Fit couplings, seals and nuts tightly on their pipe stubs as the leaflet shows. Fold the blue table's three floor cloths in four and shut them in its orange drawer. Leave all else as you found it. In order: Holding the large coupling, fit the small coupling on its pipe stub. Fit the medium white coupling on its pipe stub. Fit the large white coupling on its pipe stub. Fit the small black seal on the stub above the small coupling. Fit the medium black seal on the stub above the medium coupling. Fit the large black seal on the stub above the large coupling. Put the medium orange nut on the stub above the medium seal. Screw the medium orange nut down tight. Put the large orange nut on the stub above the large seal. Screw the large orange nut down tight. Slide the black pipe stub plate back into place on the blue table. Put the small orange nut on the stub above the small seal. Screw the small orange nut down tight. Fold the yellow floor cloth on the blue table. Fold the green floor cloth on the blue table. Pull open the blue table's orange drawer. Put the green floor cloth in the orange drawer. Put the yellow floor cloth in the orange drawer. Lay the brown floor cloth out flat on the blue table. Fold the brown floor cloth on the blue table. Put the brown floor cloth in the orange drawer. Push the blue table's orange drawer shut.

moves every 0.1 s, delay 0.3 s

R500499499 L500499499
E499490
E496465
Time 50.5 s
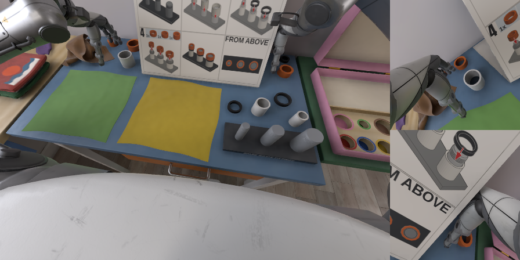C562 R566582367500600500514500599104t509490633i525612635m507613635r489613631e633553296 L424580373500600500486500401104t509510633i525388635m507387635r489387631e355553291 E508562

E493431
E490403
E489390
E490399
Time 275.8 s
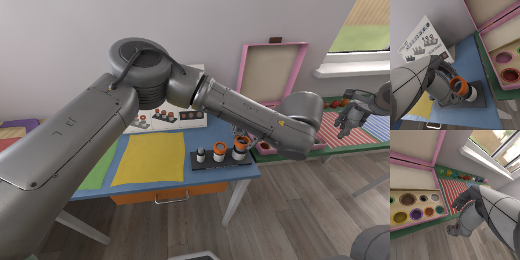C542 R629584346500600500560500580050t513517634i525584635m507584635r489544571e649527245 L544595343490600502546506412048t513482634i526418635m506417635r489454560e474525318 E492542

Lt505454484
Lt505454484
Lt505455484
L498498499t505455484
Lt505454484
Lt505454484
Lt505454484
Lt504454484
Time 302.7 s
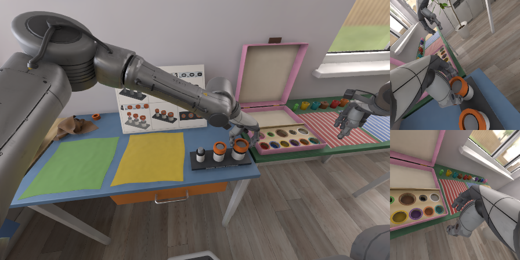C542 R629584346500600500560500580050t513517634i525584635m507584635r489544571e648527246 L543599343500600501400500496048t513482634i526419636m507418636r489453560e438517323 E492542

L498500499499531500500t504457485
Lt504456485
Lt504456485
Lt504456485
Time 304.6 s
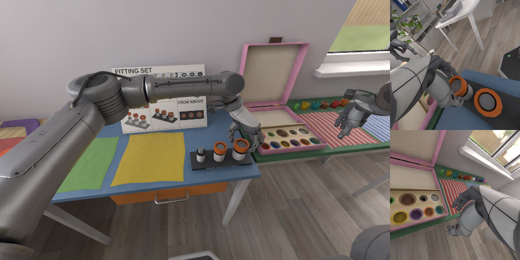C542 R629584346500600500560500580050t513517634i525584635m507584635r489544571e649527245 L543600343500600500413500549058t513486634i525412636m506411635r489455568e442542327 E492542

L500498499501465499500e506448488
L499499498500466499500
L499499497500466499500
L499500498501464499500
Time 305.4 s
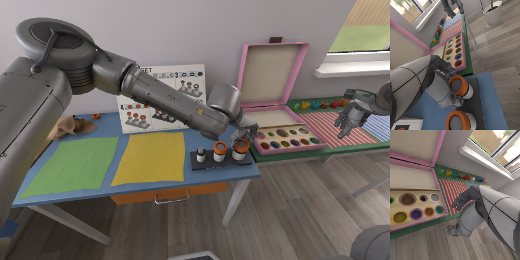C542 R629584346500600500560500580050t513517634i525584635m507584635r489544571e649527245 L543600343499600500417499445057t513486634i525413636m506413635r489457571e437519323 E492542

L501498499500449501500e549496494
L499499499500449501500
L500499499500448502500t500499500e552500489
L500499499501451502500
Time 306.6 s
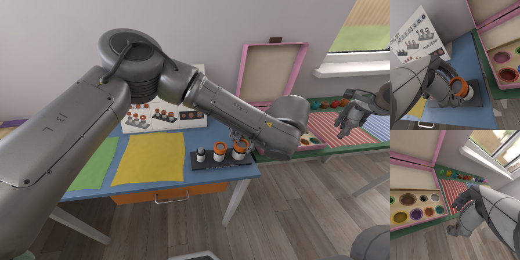C542 R629584346500600500560500580050t513517634i525584635m507584635r489544571e649527245 L544599343500600500547500412056t513486634i525414636m506414635r489457571e470522319 E492542

Lt502473495i499512497m500510496r500500498
Lt504456488i498519495m500517493r500500497
Lt505453485i498523494m499521492r500500497
Lt505453484i497525493m499523492r500500497
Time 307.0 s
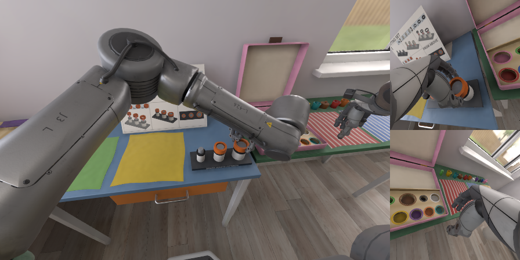C542 R629584346500600500560500580050t513517634i525584635m507584635r489544571e649527245 L544599343500600500547500412051t513486634i526419636m507418635r489457571e470522319 E492542

Lt505453484r500500497
Lt505453484r500500497
Lt505453484r500499497
L499499499500503500500t505453484r500499497
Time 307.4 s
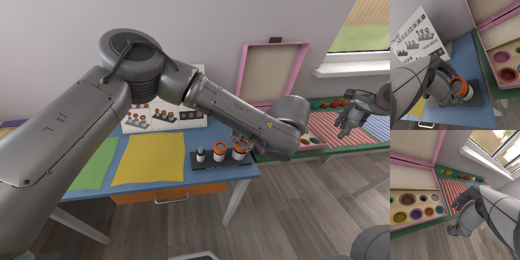C542 R629584346500600500560500580050t513517634i525584635m507584635r489544571e648527245 L544599343500600500547500412049t513483634i526419635m506418635r489457567e470522319 E492542

L499500499500521499500t505453484r500499497e484496504
L499500499500540499500t505453484
L498500498500549500500t505453484r500499498
L498500498500552500500t505453484e454501509
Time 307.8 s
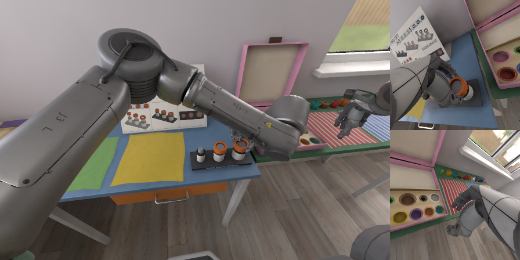C542 R629584346500600500560500580050t513517634i525584635m507584635r489544571e648527245 L544599343500600500543500410049t513483634i525419635m506418635r489456563e470522319 E492542

L498500499500552499500t505453484r500498499
L497500498500552499500t504453484
L497500498500552499500t504453484e461504503
L497500499500551499500t504454484m500524492
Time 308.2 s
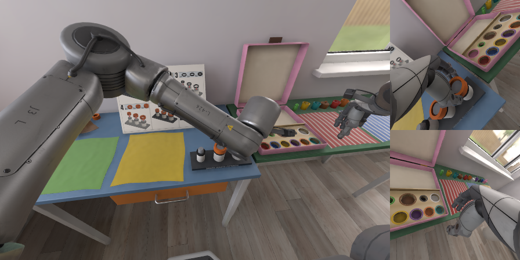C542 R629584346500600500560500580050t513517634i525584635m507584635r489544571e649527245 L544599343499600500474499403049t513483634i525419635m506418635r489454560e454521322 E492542

L497500499499544499500t504454484
L497501499499537499500t504454484e501477493
L497500500500533500500t504454484
L497500500500531500500t504454484e506498499
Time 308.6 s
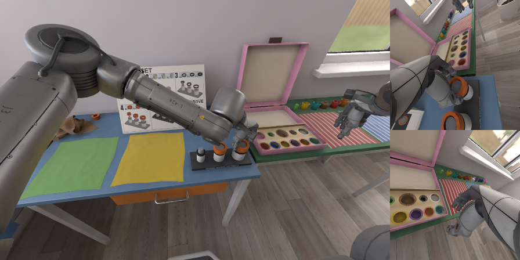C542 R629584346500600500560500580050t513517634i525584635m507584635r489544571e649527245 L544600343499600500416500446049t513483634i526419635m507418635r489453560e439521323 E492542

L498500500500530500500t504454484e492538511
L497500500499530500500t504454484e488562516
L497500500499534500500t504454484
L497500500499542500500t504454484
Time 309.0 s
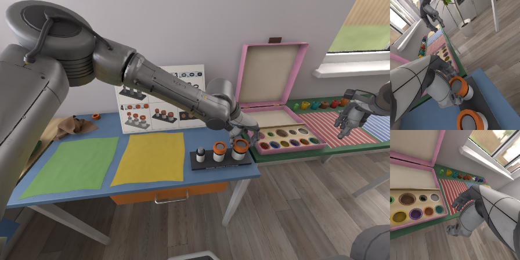C542 R629584346500600500560500580050t513517634i525584635m507584635r489544571e648527246 L543600343500600501400500490048t513483634i526419635m507418635r489453560e439514322 E492542

L498500499499540500500t504455484i497527493
L498500499499523500500t504455484
Lt504455484
L498500499500501501500t504455484
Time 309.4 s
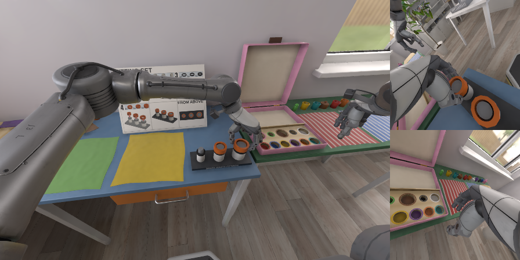C542 R629584346500600500560500580050t513517634i525584635m507584635r489544571e649527245 L543600343501600500409500542048t513482634i526418635m507417635r489453560e439537327 E492542

Lt504455484
Lt504455484
Lt501473494i499515497m500514496
Lt500497500i500501500m500502500
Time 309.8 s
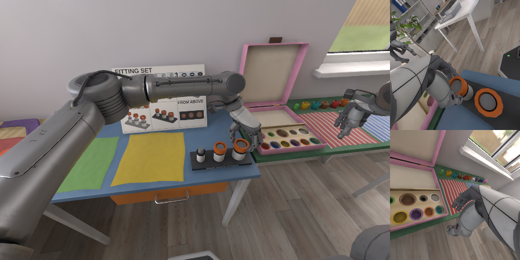C542 R629584346500600500560500580050t513517634i525584635m507584635r489544571e649527245 L544600343500600500415500553048t513482634i526418635m507417635r489453560e443542327 E492542

L498500500500500500500t500501500i500499500m500499500
hold
L498500499t500500499i499500500
Lt500501500i499500500m500501500
Lt499504500i500497500m500497500
Li500495500m500495500r500502505
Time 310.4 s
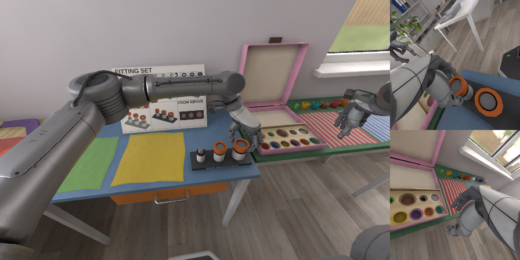C542 R629584346500600500560500580050t513517634i525584635m507584635r489544571e649527245 L543600343500600500415500553053t513484634i526416636m507414636r489453560e443542327 E492542

Lt500501501r500503507
Lt500499501i500499500m500499500r500503507
L500499499500491500500t500498500i500502500m500502500r500501506
L500499499500471500500t500498500m500503500e482477498
L499498500501458500500
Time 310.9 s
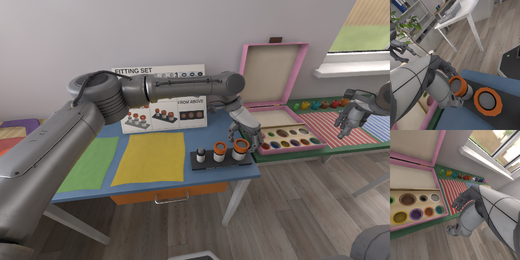C542 R629584346500600500560500580050t513517634i525584635m507584635r489544571e649527245 L543600343500600500415500553061t512488634i526411636m507410636r489455565e443542327 E492542

L498497498501459500500r500500501e491445491
L499498498500464499500e504444488
L499499498500466499500i500501500e505461490
L499500497500466499500e495500500
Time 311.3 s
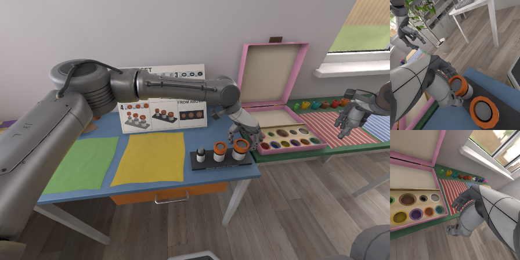C542 R629584346500600500560500580050t513517634i525584635m507584635r489544571e649527245 L543600343499600500402499521057t513486634i526413636m507413636r489456570e437533326 E492542

L499499498501465499500
L499499500501461499500
L500499499501455499500
L501499498501451499500
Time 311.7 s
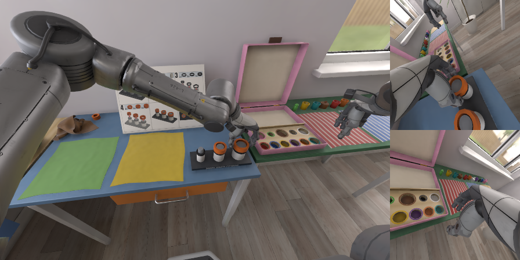C542 R629584346500600500560500580050t513517634i525584635m507584635r489544571e648527245 L543600343498600499404498471057t513486634i526413636m507413636r489456571e437518323 E492542

L501499498501449500500
L501499499501448501500e549489494
L501499499501448501500
L500499499501449501500e554493489
